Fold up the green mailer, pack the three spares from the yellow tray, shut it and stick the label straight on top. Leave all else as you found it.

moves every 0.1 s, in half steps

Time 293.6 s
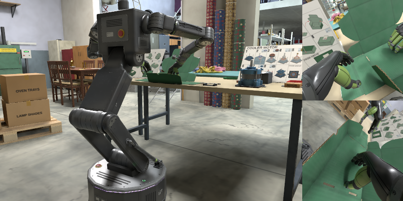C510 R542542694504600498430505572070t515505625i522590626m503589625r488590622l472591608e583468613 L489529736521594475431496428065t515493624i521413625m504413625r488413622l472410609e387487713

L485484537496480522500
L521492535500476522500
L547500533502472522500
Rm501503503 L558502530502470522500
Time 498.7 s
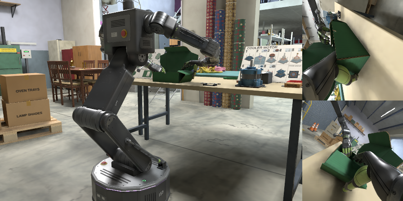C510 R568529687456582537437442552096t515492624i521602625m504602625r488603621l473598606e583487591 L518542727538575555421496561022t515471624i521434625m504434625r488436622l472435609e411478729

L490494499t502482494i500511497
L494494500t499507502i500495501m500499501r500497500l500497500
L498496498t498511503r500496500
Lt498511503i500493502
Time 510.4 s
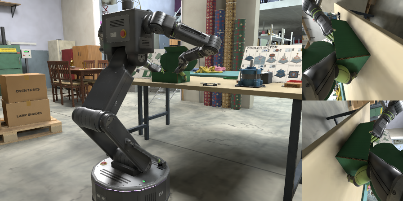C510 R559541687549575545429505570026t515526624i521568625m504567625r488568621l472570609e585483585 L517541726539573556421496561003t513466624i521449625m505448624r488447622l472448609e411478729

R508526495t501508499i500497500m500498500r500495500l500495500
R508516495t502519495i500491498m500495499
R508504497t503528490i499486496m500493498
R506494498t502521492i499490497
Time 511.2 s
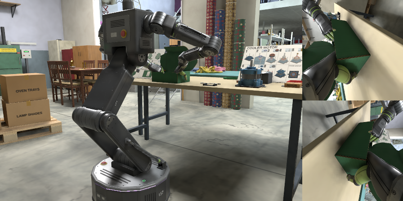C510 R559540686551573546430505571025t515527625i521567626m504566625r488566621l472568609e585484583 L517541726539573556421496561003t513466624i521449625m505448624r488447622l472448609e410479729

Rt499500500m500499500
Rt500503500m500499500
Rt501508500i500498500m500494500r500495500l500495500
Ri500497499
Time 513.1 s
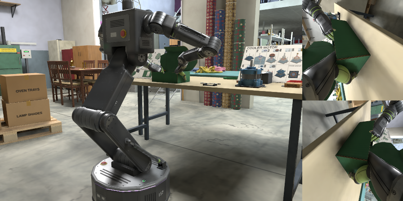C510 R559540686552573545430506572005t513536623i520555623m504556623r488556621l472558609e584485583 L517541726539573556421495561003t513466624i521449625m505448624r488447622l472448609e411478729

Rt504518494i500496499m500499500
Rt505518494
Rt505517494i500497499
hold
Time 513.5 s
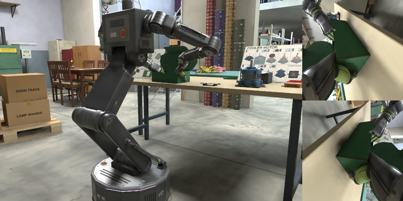C510 R559541686551574544430505571006t511535623i520554623m504556624r487556621l472558609e585484584 L517541726539573556421495561003t513466624i521449625m505448624r488447622l472448609e411478729

Rt506517495i500498499
hold
Rm501500500
Rt506517495
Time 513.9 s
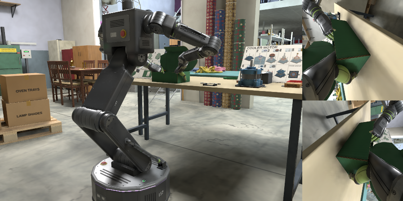C510 R559541686550574544430505571006t511534624i520554623m504556624r487556621l472558609e585484584 L517541726539573556421495561003t513466624i521449625m505448624r488447622l472448609e411478729

hold
hold
hold
Rt506516495
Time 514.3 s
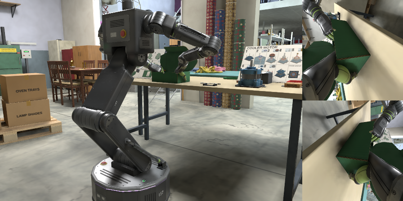C510 R559541686550574544430505571006t511534624i520554623m505556624r487556621l472558609e585484584 L517541726539573556421495561003t513466624i521449625m505448624r488447622l472448609e411478729

Rt505515496i500499500m499501500
R506524500t505512496i501501500
R506514500t505510497i501502500m500502500r500501500
R504506502t505508498i500502501m500502501
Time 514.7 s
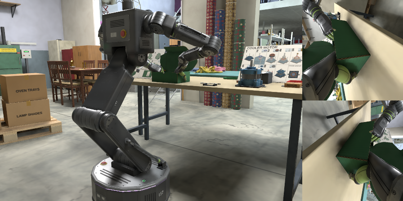C510 R559541686551574544430506571007t512535623i521556623m504557624r487556621l472558609e585484584 L517541726539573556421496561003t513466624i521449625m505448624r488447622l472448609e411478729

R504498502t504507499
Rt503506499r500501501
hold
Ri500501500
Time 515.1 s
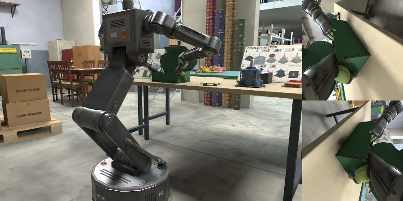C510 R560540686552572545430506571009t514535624i520558625m504558625r487558622l472558609e584485583 L517541726539573556421496561003t513466624i521449625m505448624r488447622l472448609e410479728

Rt501505499r500499500
Rt501508498i500499500
R502514500t503520492i500492497m500497498r500497499
R502526500t505533483i500485493m500493496r501495498
R502528500t506539478i499484492m501491496r501495498
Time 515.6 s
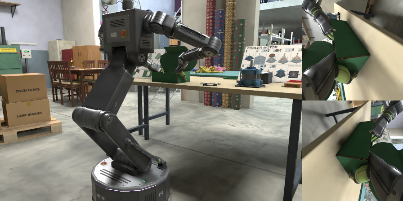C510 R560540686552572546430505571006t515536624i521555624m504557623r487556621l472558609e584485583 L517541726539573556421496561003t513466624i521449625m505448624r488447622l472448609e411479729

R502528500t506539478i499484492m501492497l500499500
hold
Ri501484493l500499500
Rt507537480i500485493
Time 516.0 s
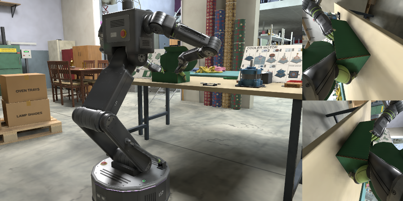C510 R560540686552573545430506571004t514536623i521554623m505555623r488555621l472557609e584485583 L517541726539573556421495561003t513466624i521449625m505448624r488447622l472448609e411478729

R502530498t506534483i498488495m500494498r500497499
R502534498t505532484i496489495m500495498
Rt505531485i498490495m500496498
R502534500t505530486i499490496
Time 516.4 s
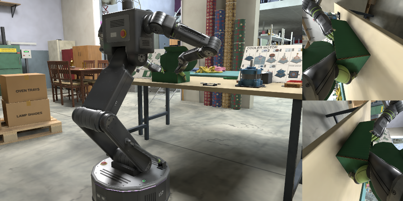C510 R560541686552573545430506571004t513536624i521554623m504555623r487555621l472557609e584485583 L517541726539573556421495561003t513466624i521449625m505448624r488447622l472448609e411479729

Rt506529487i500491496
Rt506528488
hold
Ri499492497m500497499
Rt505526489i499493497
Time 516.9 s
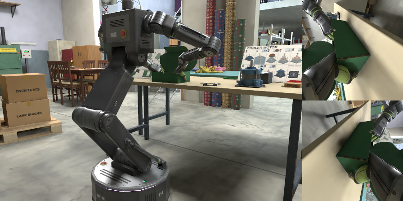C510 R559541686551573545430505571005t512535624i521554623m504555623r487555621l472557609e584485584 L517541726539573556421495561003t513466624i521449625m505448624r488447622l472448609e411479729

Rt505523491i499494498m500498500r500498499
Rt505521492i500495498
Rt505520492m500499499r500499500
Rt505519493i500496498m500499499
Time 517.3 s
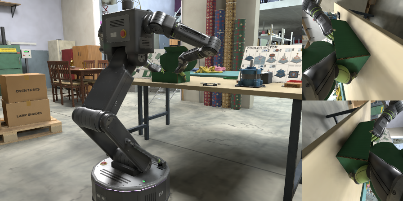C510 R559541687551574545430505571005t512535624i521554623m504555624r487555621l472557609e584485584 L517541726539573556421495561003t513466624i521449625m505448624r488447622l472448609e411479729

Rt505519494i500496499
R504532498t505518494i500497499
Rm500499500
hold
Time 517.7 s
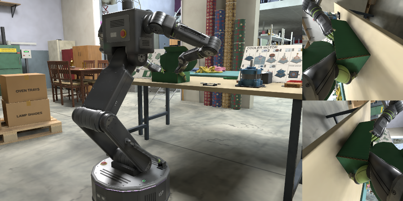C510 R559541687551574545430505571006t512535624i521554623m504556624r487555621l472557609e584485584 L517541726539573556421495561003t513466624i521449625m505448624r488447622l472448609e411479728

Rt505516495i500498499
Rt504514496i500499500m501500500
Rt504512496
Rt504511497i500499500m500501500
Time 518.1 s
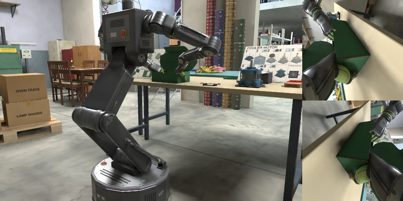C510 R559541687550574545430505571007t512534624i521555624m505556624r487555621l472557609e584484584 L517541726539573556421495561003t513466624i521449625m505448624r488447622l472448609e411479729

Ri499500500
Rt504510497
hold
Rt504510498i501500500
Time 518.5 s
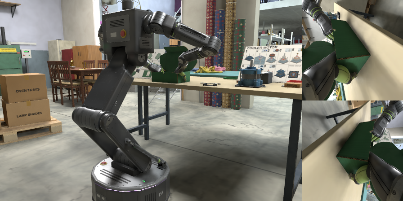C510 R559541687550574544430505571007t511534624i520555624m504557624r487555621l472557609e584484584 L517541726539573556421495561003t513466624i521449625m505448624r488447622l472448609e411479729

hold
hold
R506518498t504510498i500501500
R506508498t504509498m500501501
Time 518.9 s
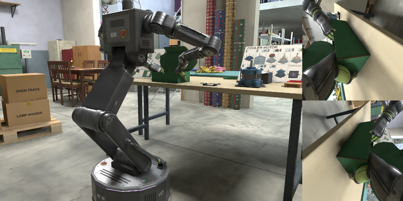C510 R559541686550574544430506571007t512534624i521556624m504557624r487555621l472557609e585484584 L517541726539573556421495561003t513466624i521449625m505448624r488447622l472448609e410479728

R504500500t504508498
R504496500t504507498
R502496500t503506498
Rr500499500
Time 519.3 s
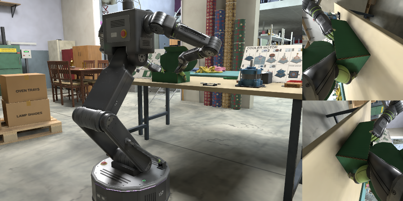C510 R560540686552573545430506571008t515535624i521557624m504558625r487556622l472557609e584485583 L517541726539573556421495561003t513466624i521449625m505448624r488447622l472448609e410479728

Ri500501500
hold
Lt505469486i499515492m500507496r500504498
L496522506502500500500t502489497i500505498m500502499r500501499l500501500
L494516504500500502500t500501500i500499500m500499500r500499500l500499500
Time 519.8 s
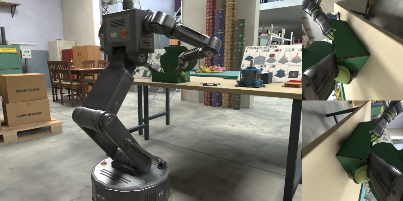C510 R560540686552572546430506571008t515535624i521558624m504558625r487556622l472557609e584485583 L517541726539574555422495562004t513467624i521448625m504447624r487447621l472448609e411478729

L494512502498500504500t500503500i500497500m500497500r500497500l500498500
L494506500496500504500t501504500i500496500m500495500r500495500l500496500
L496500500496502502500t502515500i500481500m500486500r500481500l501478500
Rr501498499 L496496498496502502500t502523500i500473500m500476501r500477500l499476501
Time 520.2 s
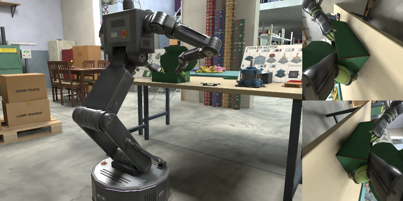C510 R560540686552572546430506571009t515535624i521558624m504558625r487556622l472557609e584485582 L517542726537577552422495563018t514474624i521442625m504440624r487439622l471440610e411475730

L496492498494502504500t502522499i500472499m500481501
L498490496494504504500t501507500i500478497r500491500l501490499
Rr500499500 L500490496t500497500i500493499
Rt500505499 L500494496498500502500t500493501i500504502
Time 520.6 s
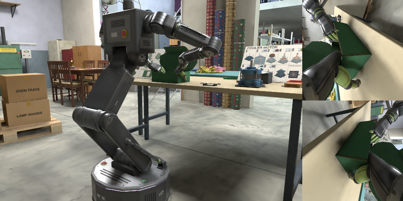C510 R560540686552572546429506571008t515535624i521558624m504558625r488556622l472557609e584485582 L516541726535580549423494564060t515492624i521412623m504421625r487421622l472420610e412472731

L502482500491500509500i500508502
Rr500498499 L502466502481500517500t500498500i500507501
L504454504479500520500
L502448502479500520500
